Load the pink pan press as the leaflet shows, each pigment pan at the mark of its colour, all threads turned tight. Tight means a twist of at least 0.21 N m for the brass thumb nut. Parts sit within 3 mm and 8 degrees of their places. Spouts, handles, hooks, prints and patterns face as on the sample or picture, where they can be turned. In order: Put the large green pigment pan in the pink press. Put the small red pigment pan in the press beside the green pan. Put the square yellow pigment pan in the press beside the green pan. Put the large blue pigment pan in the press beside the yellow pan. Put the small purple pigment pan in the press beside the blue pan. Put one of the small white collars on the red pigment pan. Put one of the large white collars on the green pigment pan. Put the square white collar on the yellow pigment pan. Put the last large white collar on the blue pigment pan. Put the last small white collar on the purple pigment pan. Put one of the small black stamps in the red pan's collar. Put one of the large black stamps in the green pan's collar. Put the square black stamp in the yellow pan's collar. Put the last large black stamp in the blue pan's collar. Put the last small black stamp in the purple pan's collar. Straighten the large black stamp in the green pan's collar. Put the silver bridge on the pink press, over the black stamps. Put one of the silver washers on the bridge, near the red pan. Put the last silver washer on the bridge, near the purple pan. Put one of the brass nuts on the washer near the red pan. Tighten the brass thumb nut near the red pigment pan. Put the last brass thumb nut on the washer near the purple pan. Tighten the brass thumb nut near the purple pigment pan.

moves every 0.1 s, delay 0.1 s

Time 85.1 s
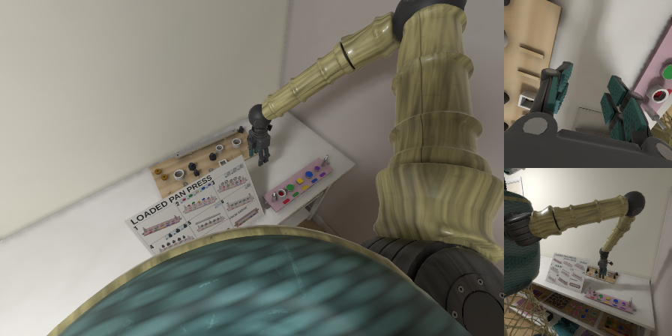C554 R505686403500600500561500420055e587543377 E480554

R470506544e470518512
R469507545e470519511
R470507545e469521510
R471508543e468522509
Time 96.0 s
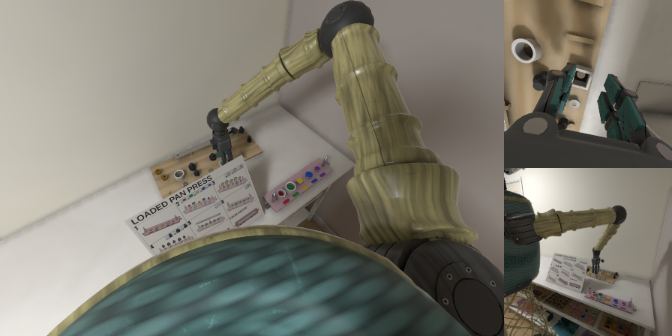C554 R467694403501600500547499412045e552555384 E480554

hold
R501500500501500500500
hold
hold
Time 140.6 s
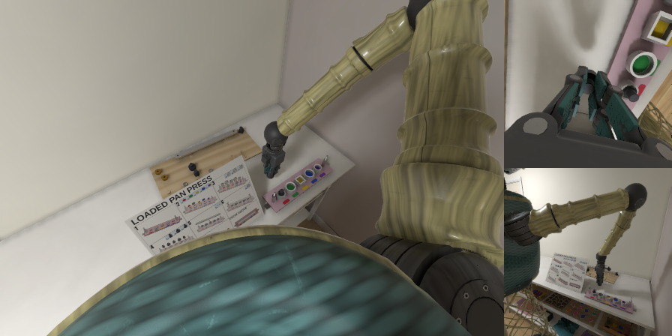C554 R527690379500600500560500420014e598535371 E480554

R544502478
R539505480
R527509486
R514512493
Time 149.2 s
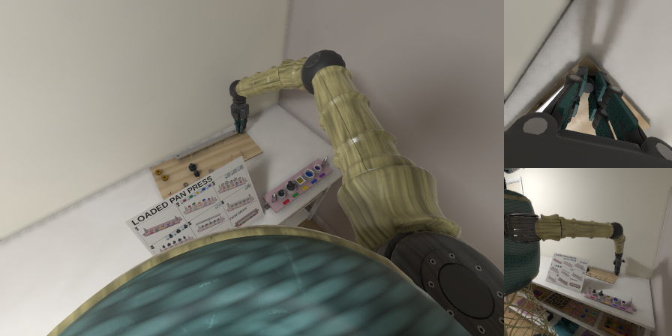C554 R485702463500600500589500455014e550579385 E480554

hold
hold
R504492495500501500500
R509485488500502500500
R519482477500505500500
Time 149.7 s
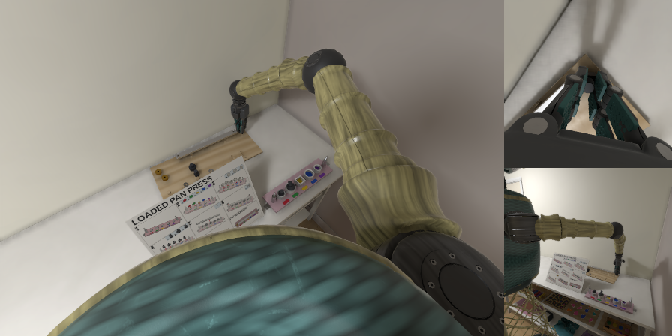C554 R486700462500600500589500454014e554574385 E480554

R528485466500507500500
R533489461499509501500
R534493459499509500500e539472493
R534495459499509500500e538475491
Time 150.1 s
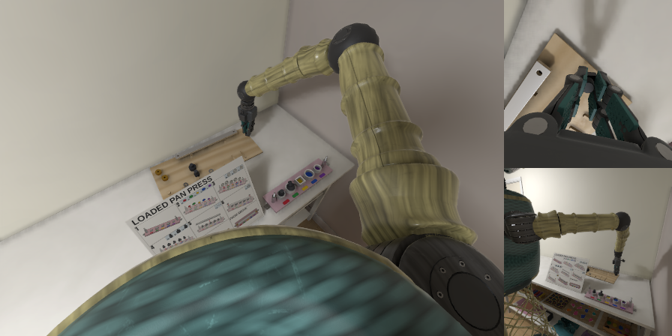C554 R499694448500600501583501444014e570559383 E480554

R534495459499509500500e535476490
R535495458499510500500e533475489
R534496458499510500500e531477488
R534495459499509500500e530478487
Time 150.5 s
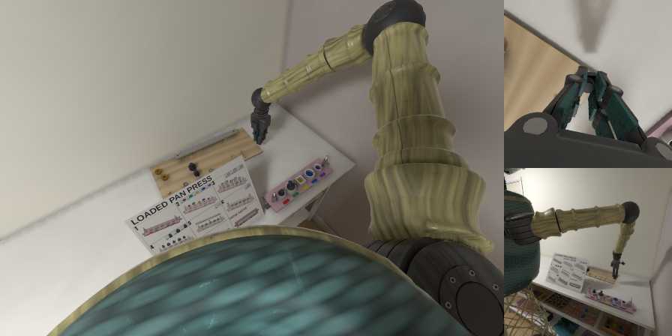C554 R514692430499600501574501432014e585548378 E480554

R535496459499509499500e529479486
R535496458499510499500e529480485
R535496458499510500500
R534495459499509500500
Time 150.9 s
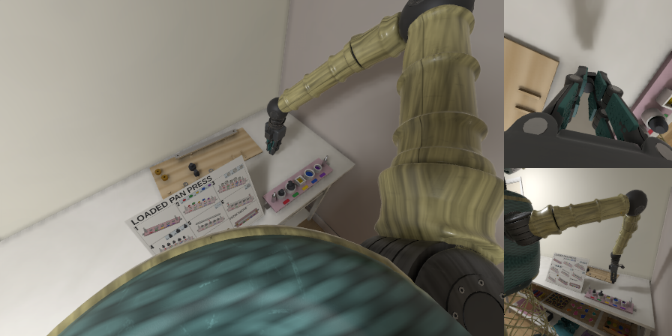C554 R530690411500600501563501423014e598538372 E480554

R534496458499509499500e528484483
R534496459499509499500e529487482
R535497459499509500500e529489481
R534501460500509500500e529493481
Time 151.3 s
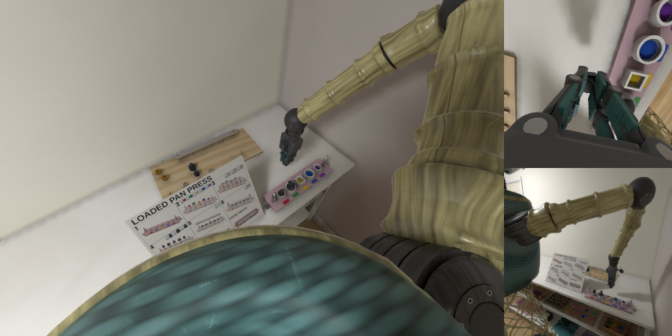C554 R545689394500600500552500415014e611532364 E480554

R531505463500509499500e528499483
R521510474499506499500e517505491
R511512486499503499500
R504508495
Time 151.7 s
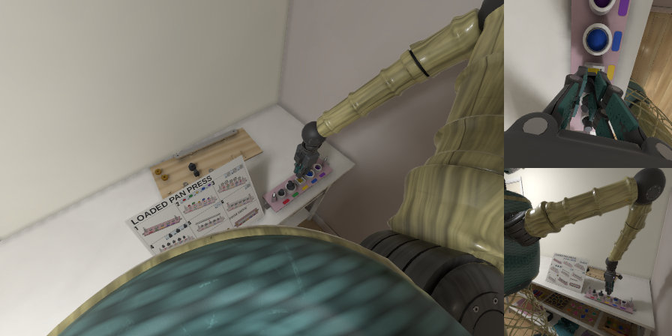C554 R557691380500600500542500409014e619533359 E480554

hold
hold
hold
R499501500
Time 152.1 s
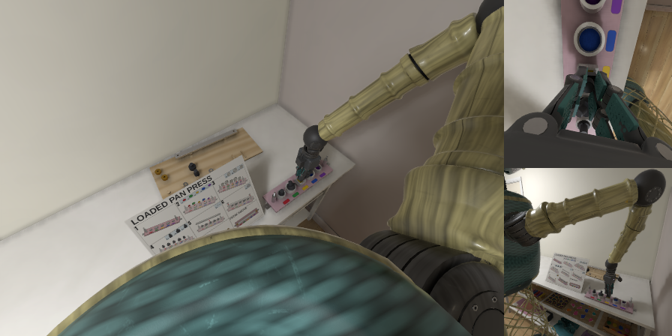C554 R558693379500600500542500409014e619533359 E480554

R499503500
R499504500
R500504500
R500504500
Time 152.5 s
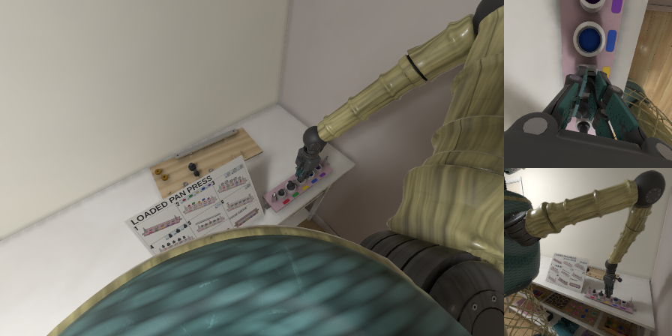C554 R558694379500600500542499409014e618535360 E480554

R499505499
R499505499
R499505500
R500504500
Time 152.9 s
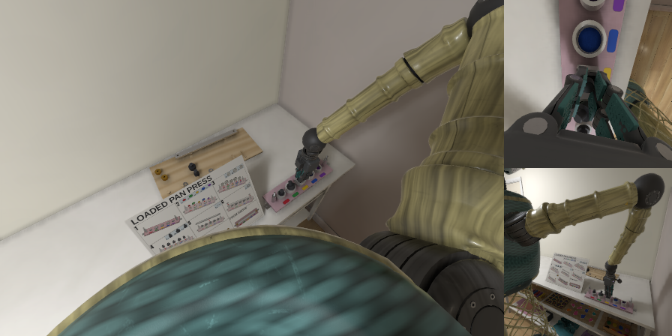C554 R558696379500600500542500409014e617536361 E480554

hold
hold
R500500500500501500510
hold
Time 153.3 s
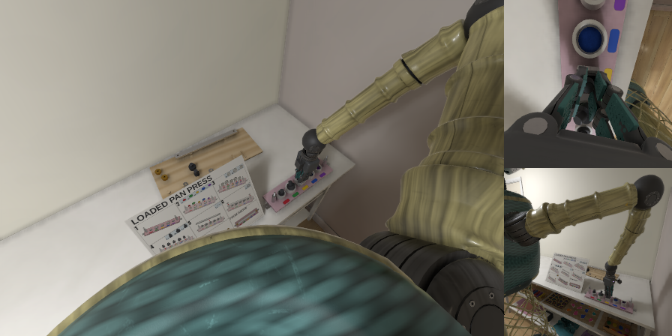C554 R558697379500600500542500409014e617537362 E480554

hold
hold
R497495500
R494486500500499500500
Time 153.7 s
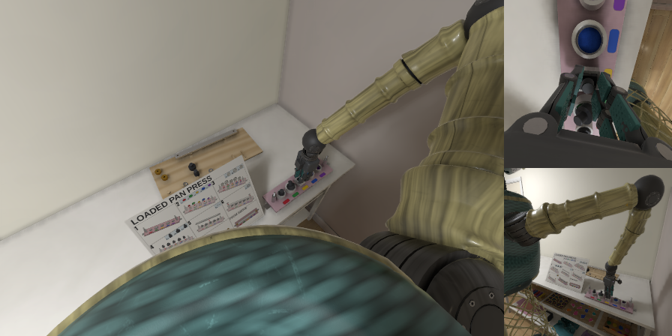C554 R557697379500600500541500409024e617536361 E480554

R484481503e495488499
R468481506500499500500e483490507
R456485510e469492515
R449491512500499500500e461496519
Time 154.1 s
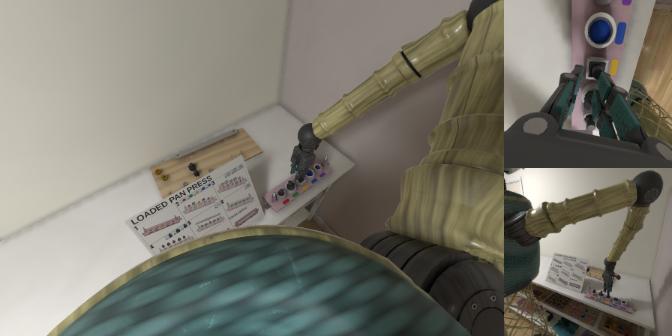C554 R547690382500600500542500409024e609532364 E480554

R447496512500498500500e458500520
R448498511e457503519
R448499510500499501504e456505518
R448500511500498501500e458505516
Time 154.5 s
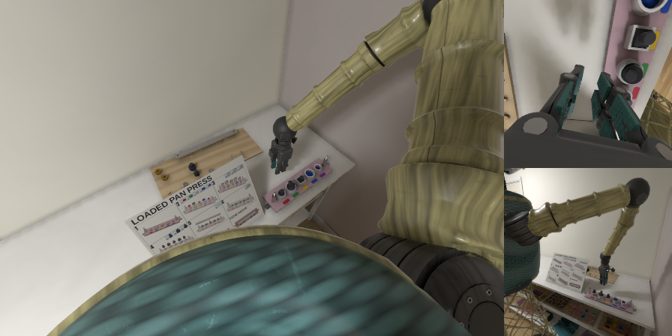C554 R525688386501600500544499410024e590532373 E480554

R447500511e458507514
R447500510501499500500e460508512
R448499510501499500500e461508510
R448499509500498501500e460508509
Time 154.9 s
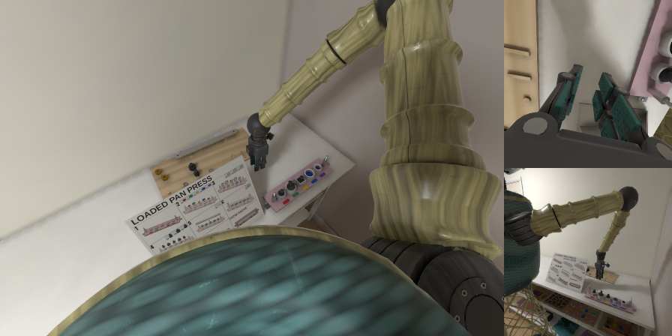C554 R502688391501600500546500411028e572536378 E480554

R447499508500498501500e460510508
R446499507e460509506
R447500506501499500500e460511505
R447499506501498500500e460510503
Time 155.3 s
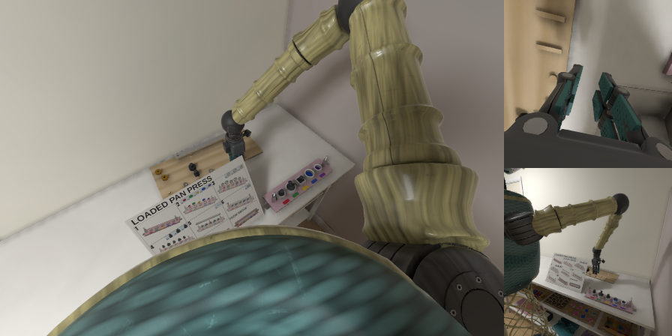C554 R478688394500600500548500412028e554540381 E480554

R448499506e462512502
R447500506500499501500e463513501
R448500506500499501500e463514500
R446500506501498501500e461516499
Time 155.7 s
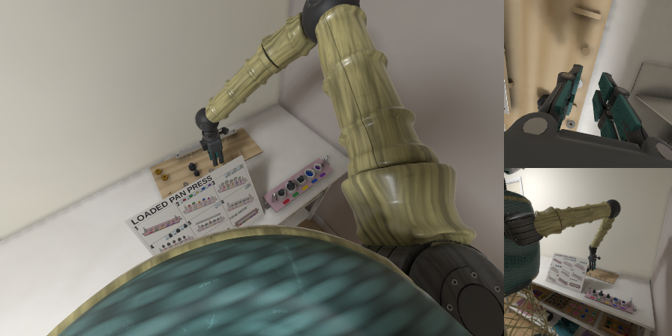C554 R455688397500600500550499413028e536546382 E480554

R447503505501498500500e461517497
R450507505e461520496
R460511504500499500500e469520496
R474513503e479517497
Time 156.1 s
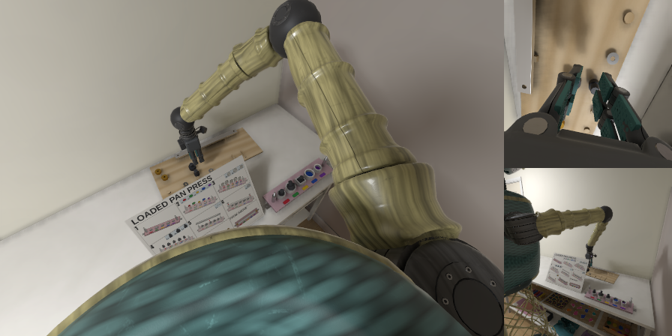C554 R432690399501600500552499414028e520555380 E480554

R488511501e489513499
R497505500e498505500
Re501499500
R501500500
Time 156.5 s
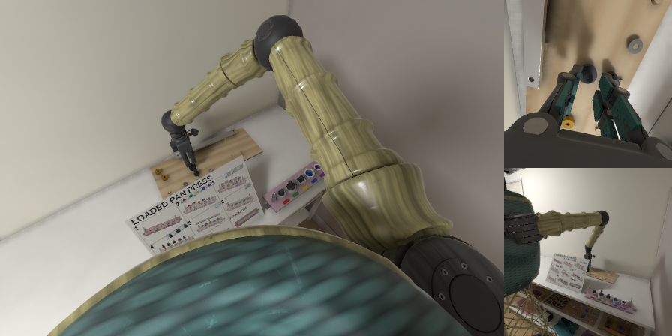C554 R427694400500600500552499415028e517558380 E480554

hold
hold
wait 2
R500500500
hold
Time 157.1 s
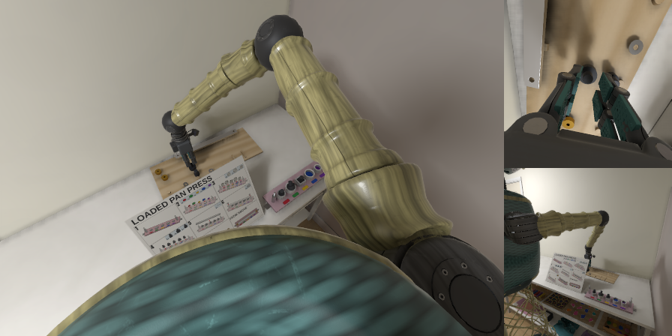C554 R427694400500600500552500415028e517558380 E480554

hold
hold
R500505500
R500510499
R500515499
